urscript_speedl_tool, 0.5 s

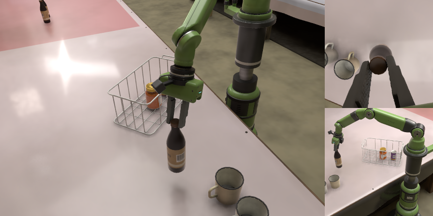R 8 479 564, -15 96 -23, -84 0 55, 27. Camera 723, -3 59 80, 100 6 0

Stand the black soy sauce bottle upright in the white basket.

speedl(in_tool([-0.038, 0.136, -0.172, -0.06, -0.01, 0.22]), a=5)
rq_move(255)
